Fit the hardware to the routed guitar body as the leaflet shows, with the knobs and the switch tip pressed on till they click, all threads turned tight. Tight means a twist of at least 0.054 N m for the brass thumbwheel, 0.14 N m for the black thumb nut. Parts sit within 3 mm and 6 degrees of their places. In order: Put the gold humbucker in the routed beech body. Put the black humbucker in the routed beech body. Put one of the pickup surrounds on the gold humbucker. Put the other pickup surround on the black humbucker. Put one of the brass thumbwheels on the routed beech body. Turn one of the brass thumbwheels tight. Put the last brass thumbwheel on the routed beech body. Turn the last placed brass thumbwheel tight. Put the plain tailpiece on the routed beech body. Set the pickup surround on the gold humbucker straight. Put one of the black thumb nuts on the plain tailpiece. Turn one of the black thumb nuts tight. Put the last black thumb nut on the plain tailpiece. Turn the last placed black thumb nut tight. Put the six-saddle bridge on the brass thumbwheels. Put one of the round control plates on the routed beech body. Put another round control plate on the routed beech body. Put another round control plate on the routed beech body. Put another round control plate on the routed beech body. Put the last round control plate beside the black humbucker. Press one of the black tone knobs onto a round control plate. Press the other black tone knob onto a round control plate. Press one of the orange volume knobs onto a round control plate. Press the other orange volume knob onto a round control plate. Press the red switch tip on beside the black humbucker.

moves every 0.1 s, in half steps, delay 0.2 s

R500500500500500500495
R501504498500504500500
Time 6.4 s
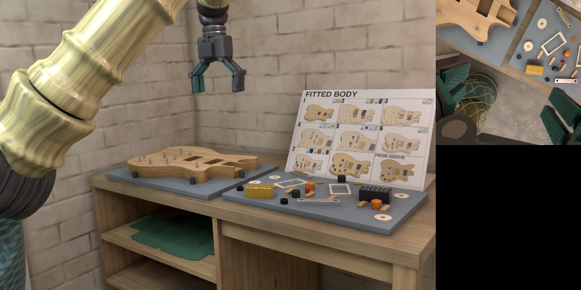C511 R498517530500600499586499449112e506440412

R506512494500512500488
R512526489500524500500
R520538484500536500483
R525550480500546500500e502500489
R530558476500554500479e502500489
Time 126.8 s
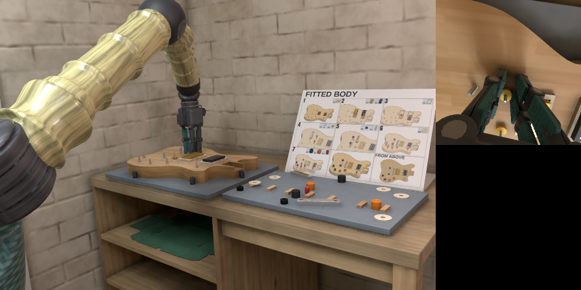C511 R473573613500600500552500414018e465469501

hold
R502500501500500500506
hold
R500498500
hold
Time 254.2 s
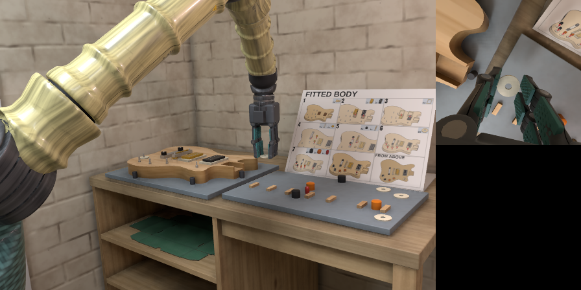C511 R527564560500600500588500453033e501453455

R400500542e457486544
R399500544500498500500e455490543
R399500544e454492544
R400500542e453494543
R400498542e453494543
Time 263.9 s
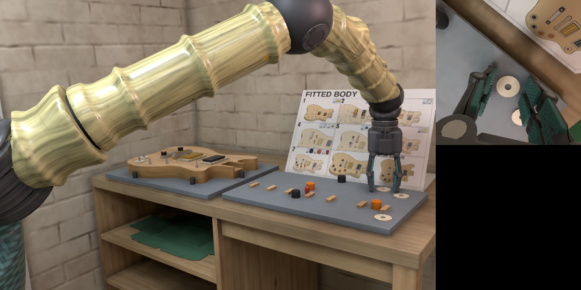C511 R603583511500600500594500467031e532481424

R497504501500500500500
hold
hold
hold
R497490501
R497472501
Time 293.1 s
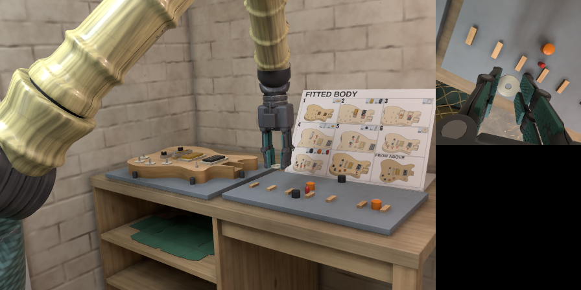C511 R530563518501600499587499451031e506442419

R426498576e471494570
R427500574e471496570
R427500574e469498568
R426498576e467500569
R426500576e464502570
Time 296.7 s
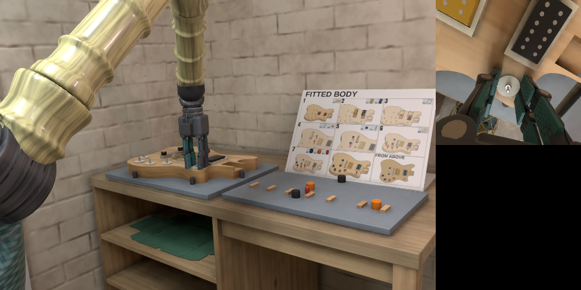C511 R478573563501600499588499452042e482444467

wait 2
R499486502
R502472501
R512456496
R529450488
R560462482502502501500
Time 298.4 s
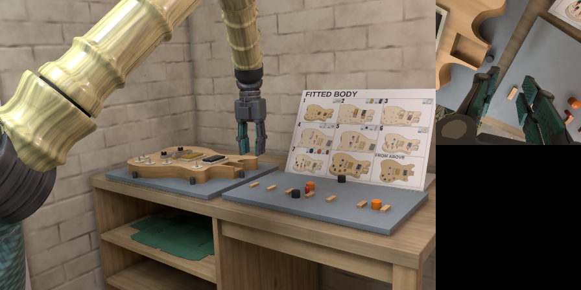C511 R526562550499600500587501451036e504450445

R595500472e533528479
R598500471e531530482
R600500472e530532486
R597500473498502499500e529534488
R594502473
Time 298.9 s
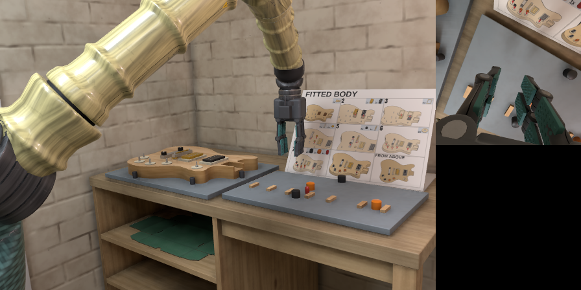C511 R554563542500600500586500450036e514458439

R587512476501502498500
R575522480
R556534484
R538542489
R519536496
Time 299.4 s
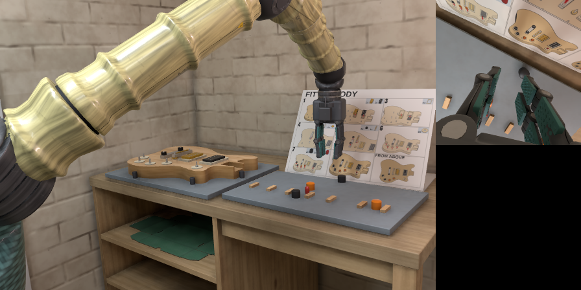C511 R578566536499600500586501449036e521468439

R506526499
R498512499
hold
hold
hold
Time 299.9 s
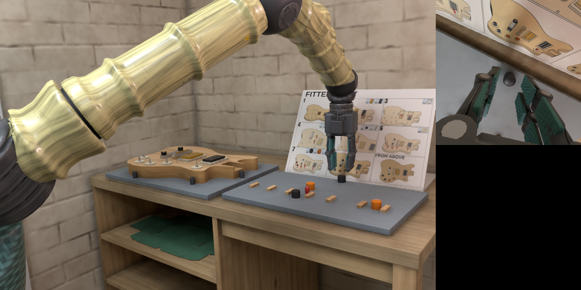C511 R582574535500600500586500449036e522472440

hold
hold
R497498501
hold
R497498501
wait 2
R502510501e506510499
R504522501e509516501
R503528499e508516503
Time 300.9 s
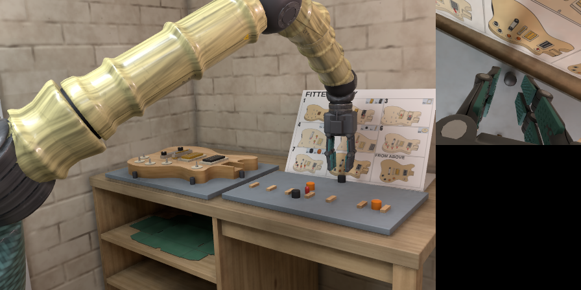C511 R582574535500600500586500449036e523472440

R500526500
R497522501
R497518501
R500512500
R500504500
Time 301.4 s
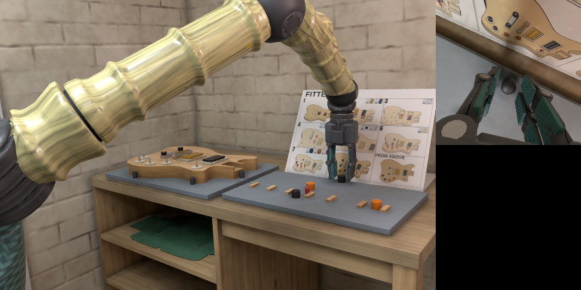C511 R583581535500600500586500449036e524476441

hold
hold
hold
R497498501500500500464
hold
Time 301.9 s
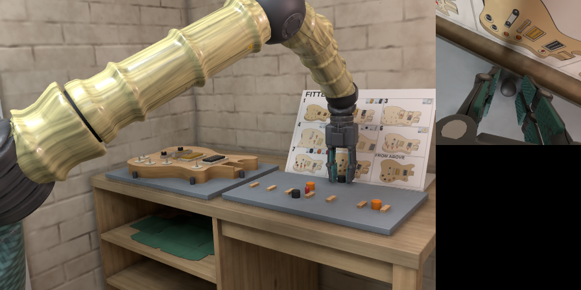C511 R583582535500600500586500449036e524476441

hold
hold
hold
hold
R500484500
R497468501
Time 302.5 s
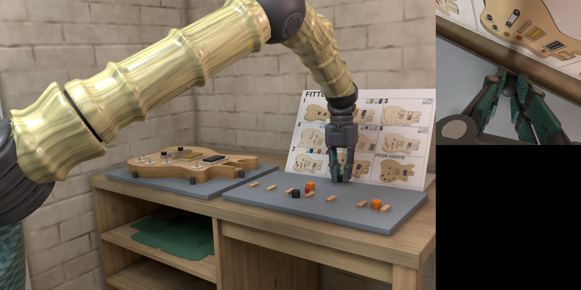C511 R583582535500600500586500449019e524476441

R491446503
R483430508
R461424520
R439434532e473458504
R420458541e472464513
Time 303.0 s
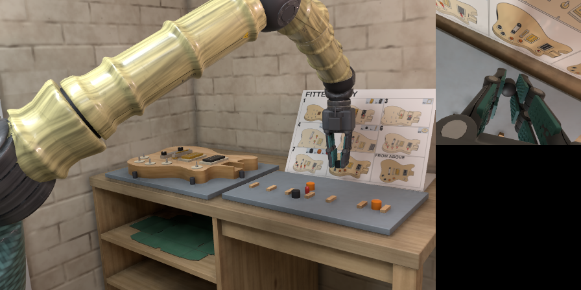C511 R578567537500600501586500449019e520468440

R410484546e470470524
R407498551e469474530
R407498551e469478532
R405498550e468478534
R404498547e467480536
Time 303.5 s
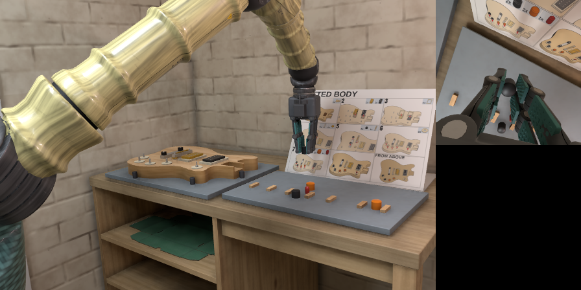C511 R555562550500600500586500449019e512459446

R406498548e466482537
R408500550e465484539
R406500548e464486541
R406498548e461488541
R405498550e460490543
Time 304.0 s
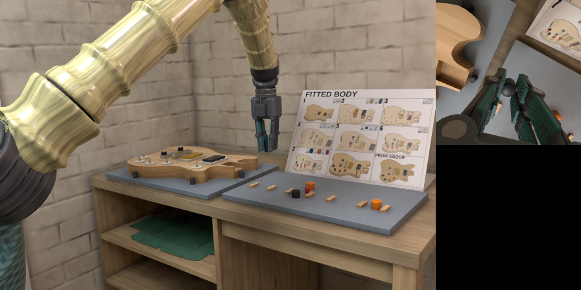C511 R529562563500600500586500449019e501454457

R406500548e459490545
R406500548500500500500e457492544
R406498548e456494545
R408500550e454496544
R408498550e453498546
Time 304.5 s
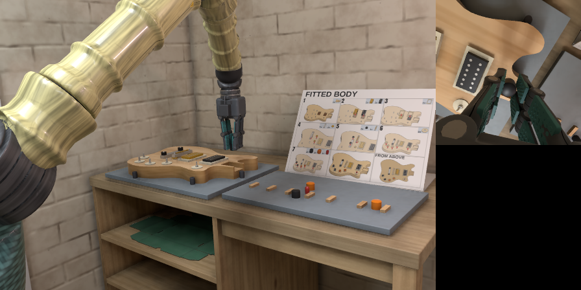C511 R503562576501600500586499449019e489451469

R406498548e452500545
R406498548e452502545
R406500548e450504544
R406500548500502500500e449508545
R406500548
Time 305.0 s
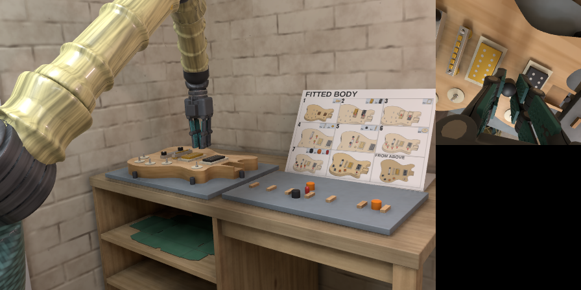C511 R477562590501600500586499448019e475451481

R408500550
R408498550
R406500548
R407500547e448520543
R410502546
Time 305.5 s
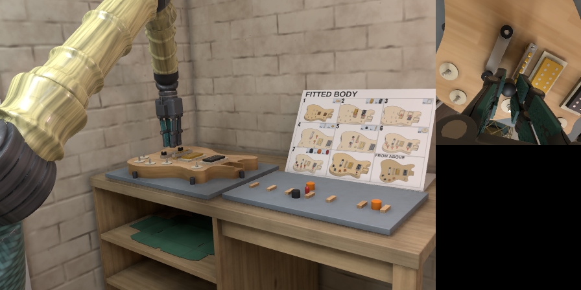C511 R451562603501600499585499448019e458454494

R422506542
R435508534
R455510521
R475512512
R490508505
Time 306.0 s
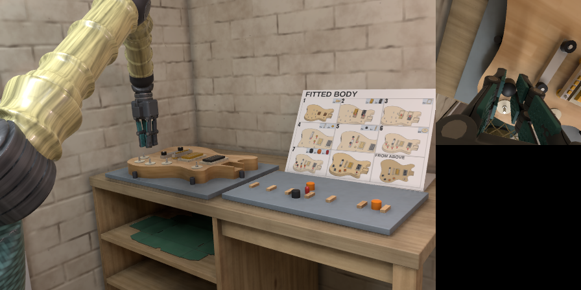C511 R431564613501600499585499448019e446460503

hold
hold
hold
hold
hold
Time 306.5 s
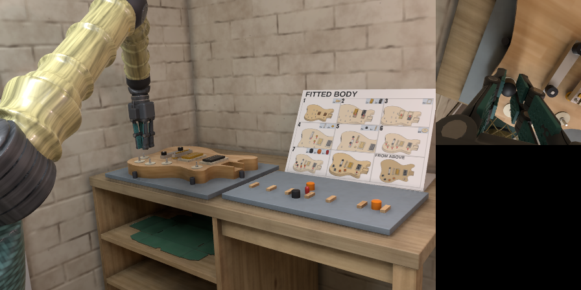C511 R430565614501600500585499448019e445461504

R502500501
R503502499
hold
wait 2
R494502491
R489506483
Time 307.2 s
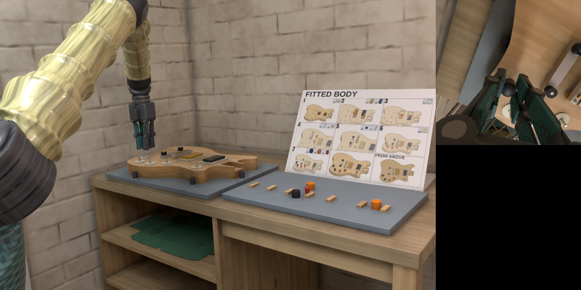C511 R430565614501600500585499448019e445461504

R491508485
R493510488
R496514495
R498512499
R500514500
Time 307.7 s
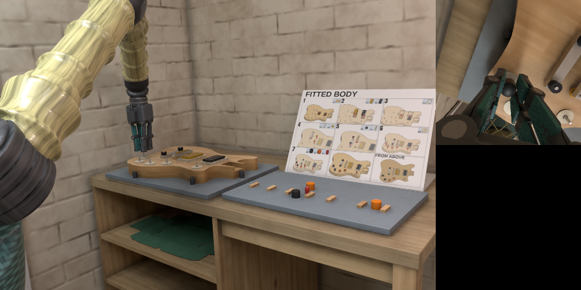C511 R429567611501600500585499448019e445459503

R500514500
R500512500
R500506500
hold
hold
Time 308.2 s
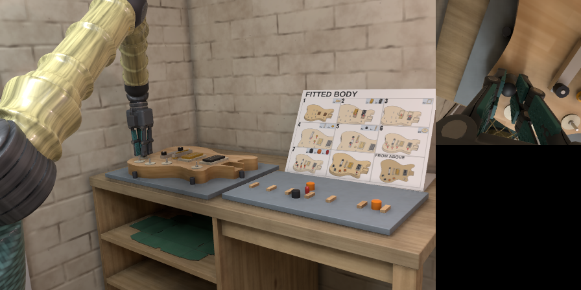C511 R428571611501600500585499448019e445461503

R500510500e509506501
R500518500
R500526500
R500532500
R500534500
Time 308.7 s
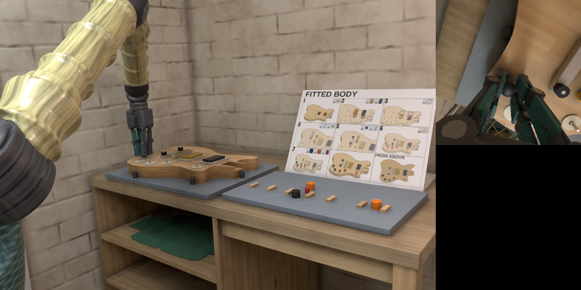C511 R428571611501600501585500448019e446461504

R500530500
R500524500
R500514500
R500506500
R500498500
R500496500
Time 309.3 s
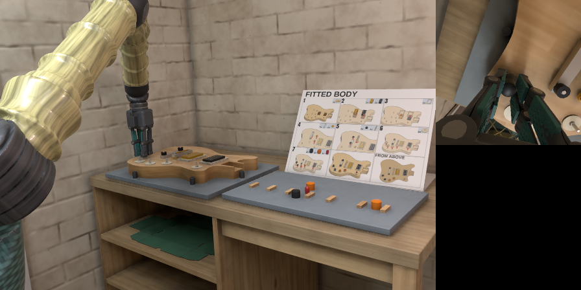C511 R428571611501600500585500448019e446461503

hold
hold
R500496500498500499510
hold
hold
R500500500500500500500
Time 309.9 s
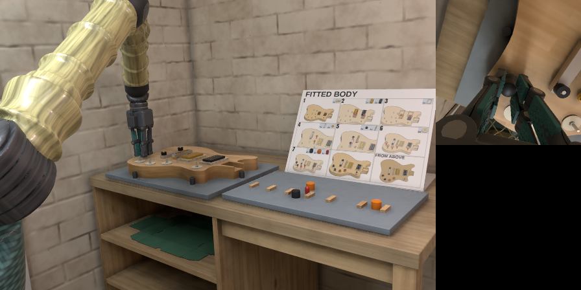C511 R429570611501600500585499448029e446461503

R500502500
hold
hold
hold
R500486500
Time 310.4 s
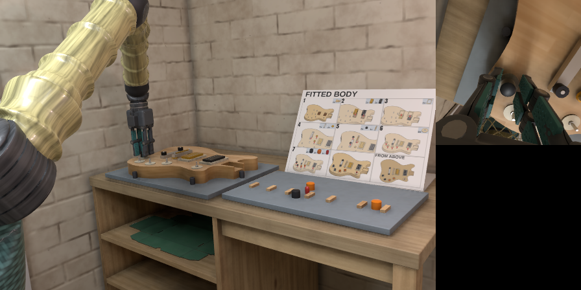C511 R429571611501600500585499448029e446461503

R502472497
R515460484
R532460469
R556474451500502500500e541462455
R571488436500504500500e553464449
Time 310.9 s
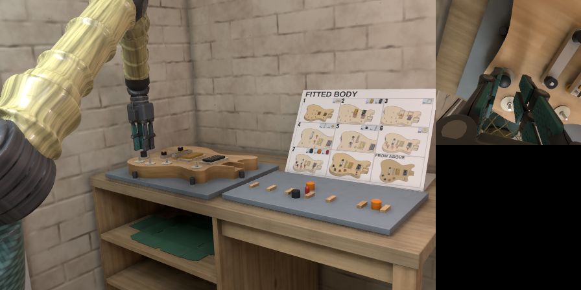C511 R432563607501600500585499448029e448455499

R577496431e555466445
R577498431499504502500e552468446
R577498431e551472447
R575500432498502499500e550474446
R578500432498504499500e548478445
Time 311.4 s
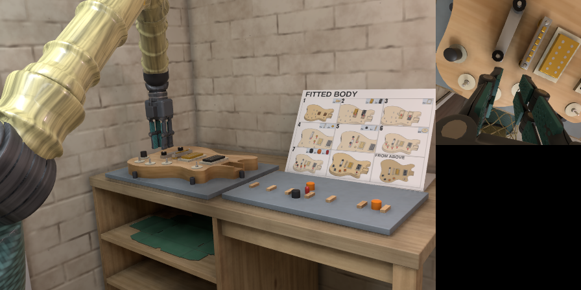C511 R453562589500600500584500445029e463446484

R577500431e547480443
R577500431500502500500e546482441
R577500431500502500500e544484443
R577498431498504499500e543486442
R575500432498504499500e543488442
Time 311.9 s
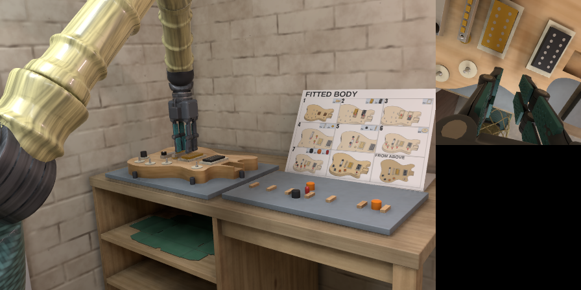C511 R474562570500600501582500443029e476440467

R575500432e541492441
R577500431498502499500e539494440
R577500431500504500500
R577498431500504500500
R575500432
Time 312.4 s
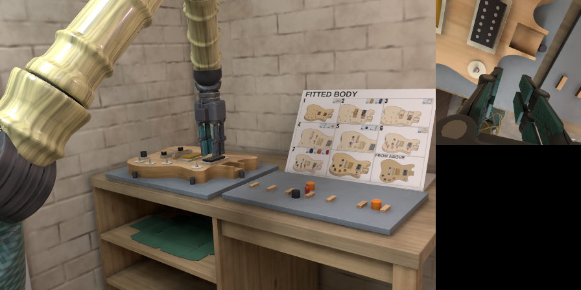C511 R496562551500600501580500441029e488438450

R575498432498502499500e537502440
R575500432498504499500e538504439
R577500431e533504438
R577500431498502499500e531506439
R575498432498504499500e529508438
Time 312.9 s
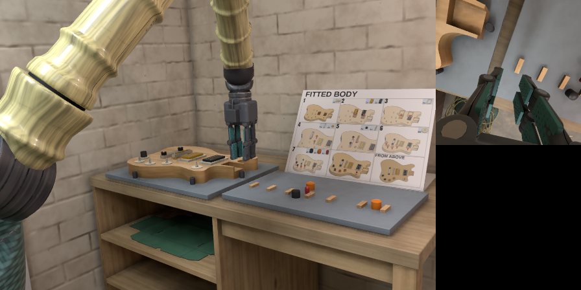C511 R517562532500600501579500438029e499438432

R575500432
R574506431500502500500
R566514440500504500500
R556524451
R542536465e524522482
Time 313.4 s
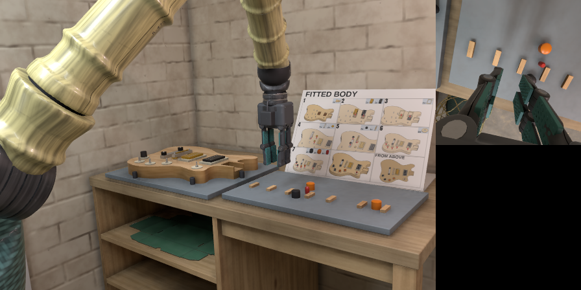C511 R538563514500600501577501436029e507441416

R528544475e523524494
R514540485
R503528495
R497512501
R497502501
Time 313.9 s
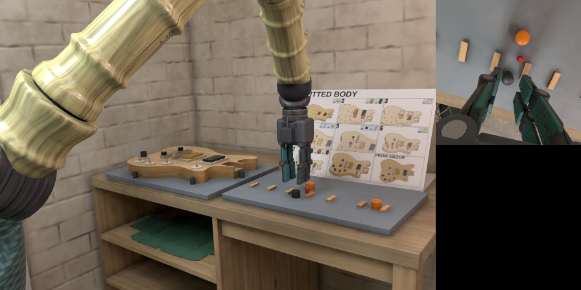C511 R545573507500600500577500436029e511446414

hold
hold
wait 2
R497498501
hold
hold
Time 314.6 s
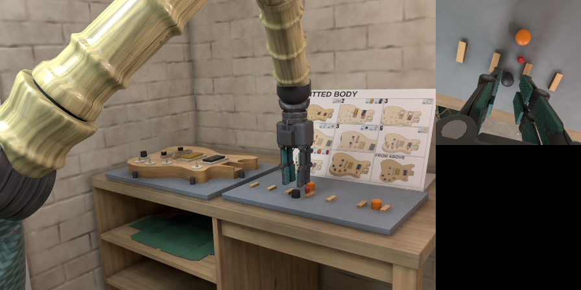C511 R545574508500600500577500436029e511446415

R497508501
R496516502
R499522502
R499524502
R498520499
R498514499
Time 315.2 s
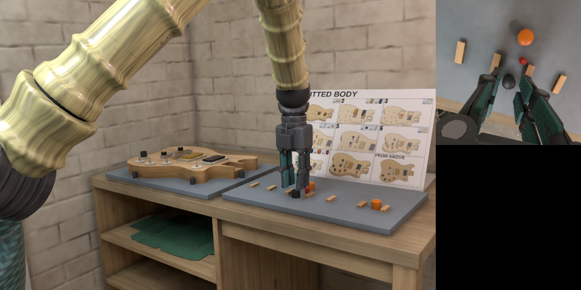C511 R545578508500600500577500436029e512448417

R499508502
hold
hold
hold
R498498499500500500471
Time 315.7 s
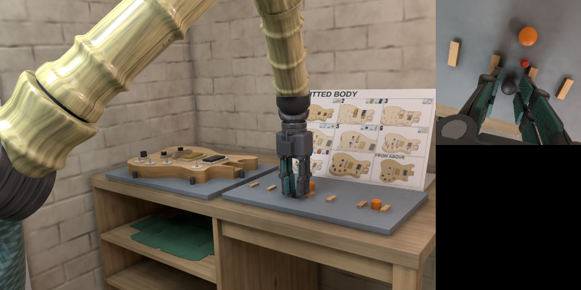C511 R545581508500600500577500436029e513448418

hold
hold
hold
hold
hold
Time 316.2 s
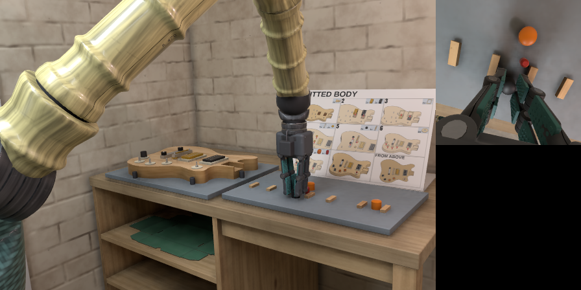C511 R544580508500600500577500436019e513448418

R499486502
R499468502e495492485
R496446502e489484476
R489430505e481474478
R470426521e472468496
R449432541e467466514
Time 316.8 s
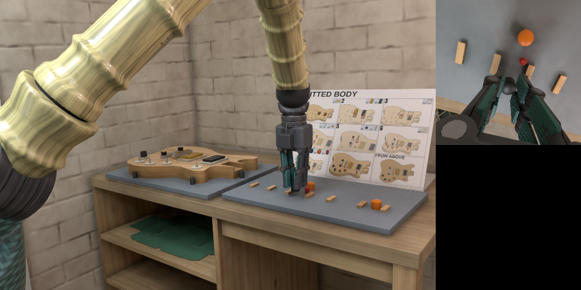C511 R544572508500600501577500436019e510445414

R429458557e466472537
R420482564e468480553
R418496566e468486560
R418498566e469488561
R418500566e469490561
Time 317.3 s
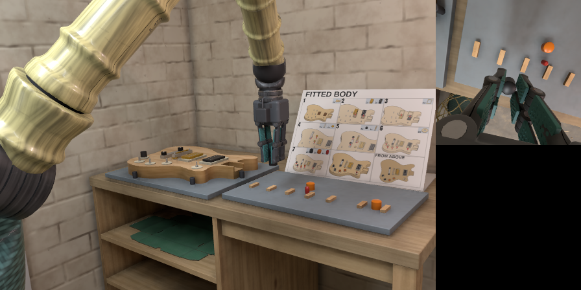C511 R525560523500600500577499436019e500437424

R418500566e467492562
R417500565500500500500e465494561
R417500565e462496561
R418498566e461498560
R418498566e461500560
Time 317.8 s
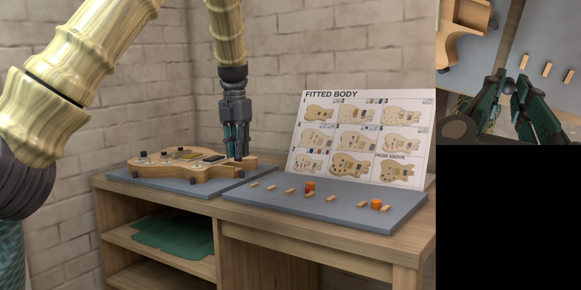C511 R505560539501600499577499436019e490435442

R418500566e461500560
R418500566e459502559
R417500565e456506560
R418498566e454508559
R417500565e454510559
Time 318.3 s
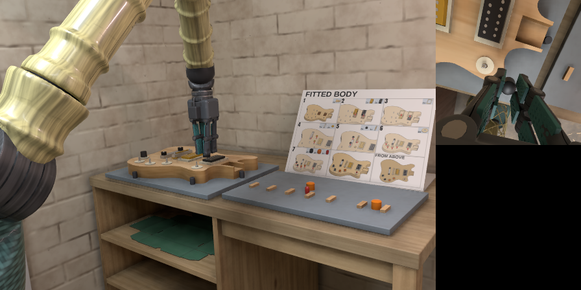C511 R482560558501600499577499436019e478435459

R418500566e453512558
R418498566e453514558
R417500565e452516555
R417500565e450518554
R420500564e450522554
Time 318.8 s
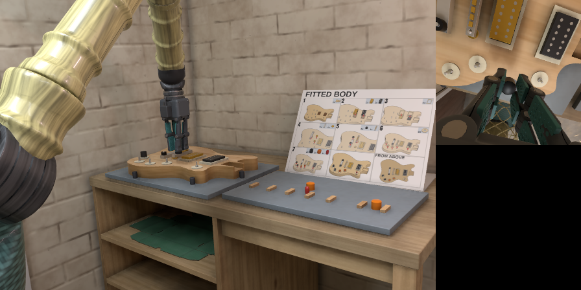C511 R459560576501600499577499436019e464439475

R421500566500498500500e449524553
R421500563e449526553
R431504555e456524545
R443508546e463524538
R461512530e475520527
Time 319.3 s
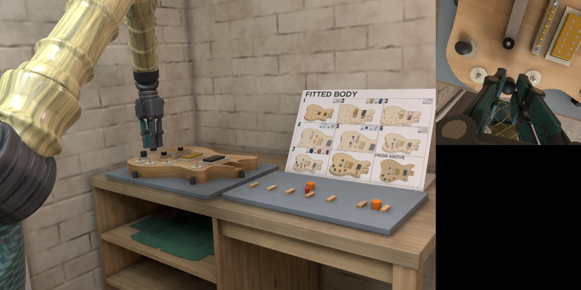C511 R437560593501600499577498436019e450446490

R477512516e487514516
R490506508
hold
hold
hold
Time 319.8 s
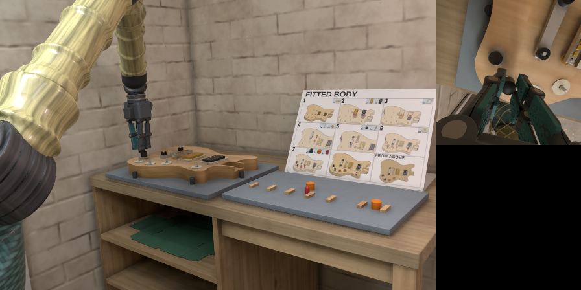C511 R429563600501600499577499436019e446449494

hold
R501500498
hold
R503500499
hold
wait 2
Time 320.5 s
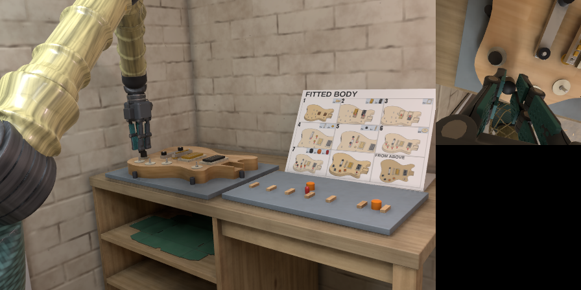C511 R430563599501600499577499436019e446449494

R492504490
R487508484
R488510485
R490510489
R494512494
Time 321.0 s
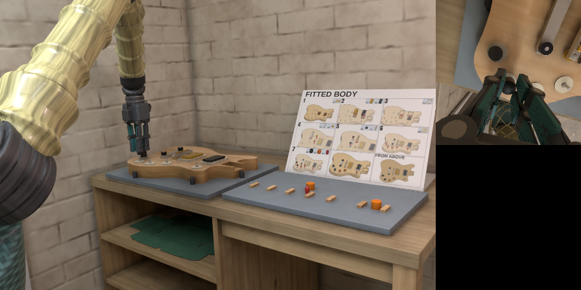C511 R428565597501600500577499436019e445448493

R498512499
R500514500
R500516500
R500512500
R500506500
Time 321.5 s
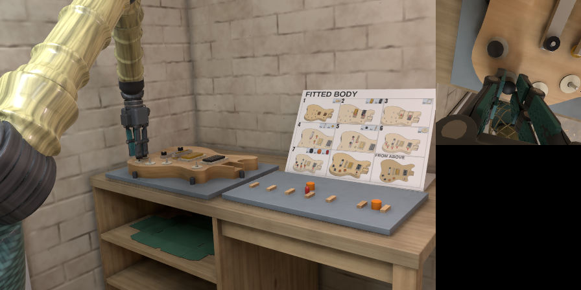C511 R427568596501600499577499436019e445449494

R500504500
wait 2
R500512500
R500520500
R500526500
R500532500
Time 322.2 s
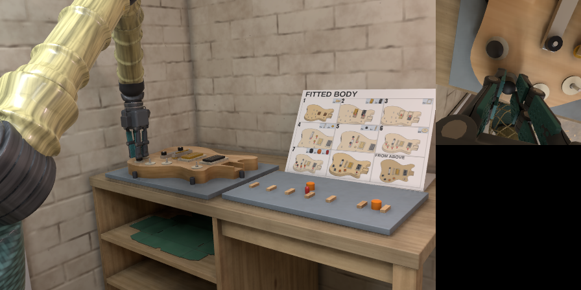C511 R427569596501600500577499436019e445449495

R500532500
hold
R500524500
R500514500
R500506500
R500498500
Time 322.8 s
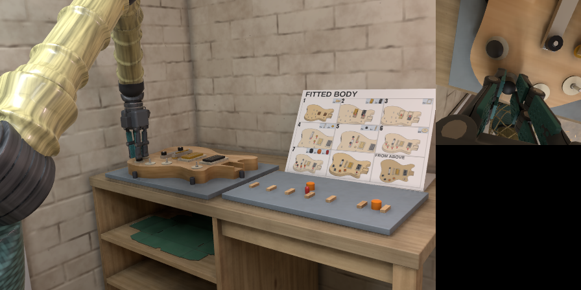C511 R427569596501600500577499436019e445449495

hold
R500496500
hold
hold
R500496500500500500510
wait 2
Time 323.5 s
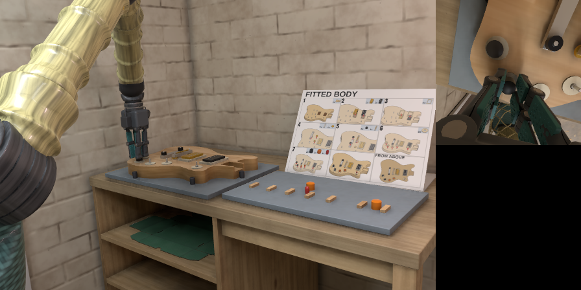C511 R427569596501600500577499436019e444449494

hold
hold
hold
hold
R500486500e508498496
R505474496
